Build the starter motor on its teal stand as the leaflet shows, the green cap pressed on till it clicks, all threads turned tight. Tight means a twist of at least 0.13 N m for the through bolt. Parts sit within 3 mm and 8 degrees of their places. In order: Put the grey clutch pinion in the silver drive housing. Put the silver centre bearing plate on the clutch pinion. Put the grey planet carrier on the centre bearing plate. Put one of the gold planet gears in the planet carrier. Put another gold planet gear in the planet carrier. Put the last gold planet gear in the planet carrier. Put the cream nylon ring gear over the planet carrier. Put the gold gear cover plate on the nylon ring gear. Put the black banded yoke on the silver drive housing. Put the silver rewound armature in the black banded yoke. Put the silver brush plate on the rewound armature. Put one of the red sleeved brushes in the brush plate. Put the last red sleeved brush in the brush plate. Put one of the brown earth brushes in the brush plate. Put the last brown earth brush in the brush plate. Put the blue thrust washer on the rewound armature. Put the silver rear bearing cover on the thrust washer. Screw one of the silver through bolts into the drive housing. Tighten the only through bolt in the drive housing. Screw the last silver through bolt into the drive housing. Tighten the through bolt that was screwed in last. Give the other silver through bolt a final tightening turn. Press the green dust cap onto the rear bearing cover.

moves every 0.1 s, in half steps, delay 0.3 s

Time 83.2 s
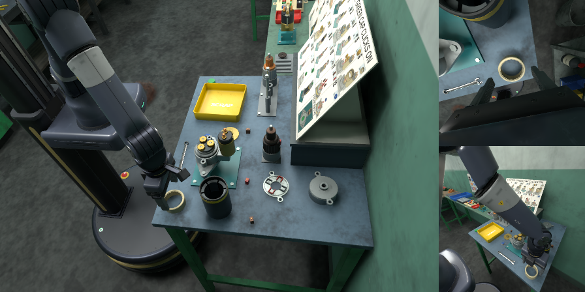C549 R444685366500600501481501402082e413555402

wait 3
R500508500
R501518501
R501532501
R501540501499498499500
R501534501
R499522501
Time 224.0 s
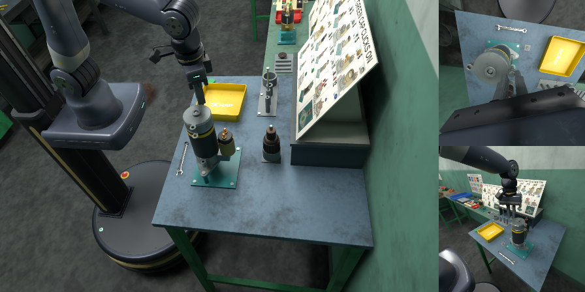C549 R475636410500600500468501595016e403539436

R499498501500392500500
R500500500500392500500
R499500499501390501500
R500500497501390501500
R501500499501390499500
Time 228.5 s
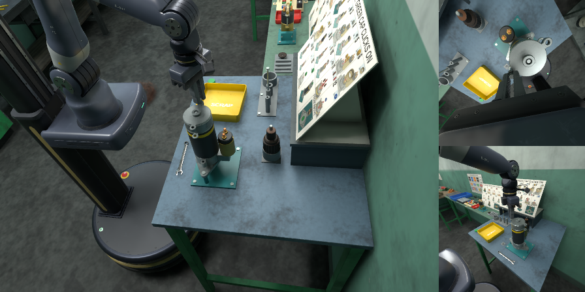C549 R474636410499600501429500429010e403539436

R506498500498612496500
R504498498500612497500
R504498498500612497500
R504498498497614497500
R504498498497614497500
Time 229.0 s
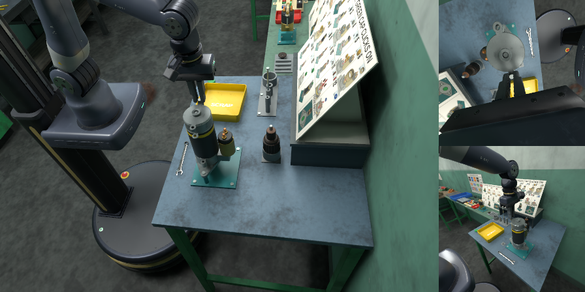C549 R474636410499600500403500526010e403539436

R504498498497614497500
R504498498498612496500
R504498498497606497500
R504498498499566499500
R504498498499524499500
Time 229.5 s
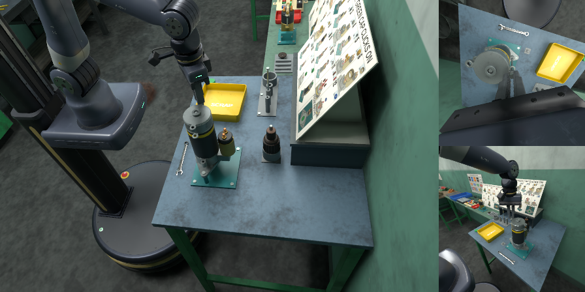C549 R474637410499600500475500597010e403539436

hold
hold
R500500500500500500500
hold
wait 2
R500500500500500500500
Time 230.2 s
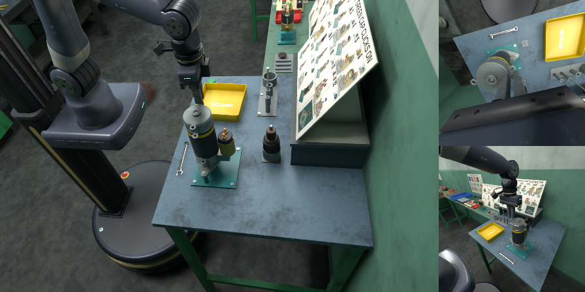C549 R474637410499600500513500599010e403539436

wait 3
R500500500500500500510
R501498499499498499506
R503498500500492497500
R503498500500474497500
R500498500500452500500
R497498500500424500500
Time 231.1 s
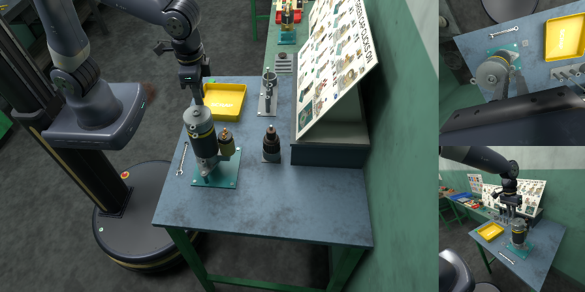C549 R474636410499600499512501599016e403539436

R499500499501402501500
R499500499501392501500
R500500500501396501500
R497498500500422500500
R499498499500450500500
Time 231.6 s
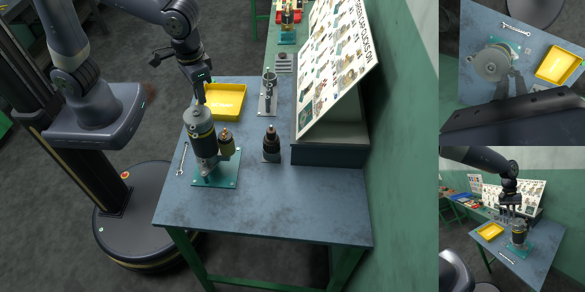C549 R475636410500600500449500586016e403539436

R499498499500462500500
R500500500500464500500
R499500499500464500500
R499500499500460500500
R499500499501436501500
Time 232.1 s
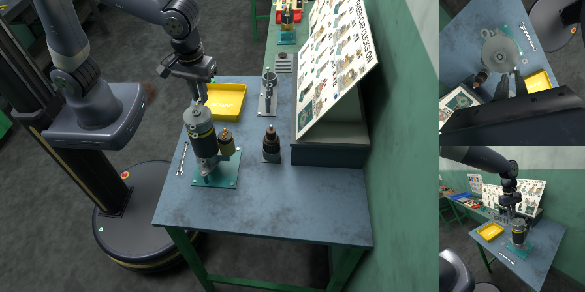C549 R475636410500600500409500542016e403539436

R499500501501408501500
R500498500500394500500
R500498500501392499500
R500500500501392501500
R500500497501392501500
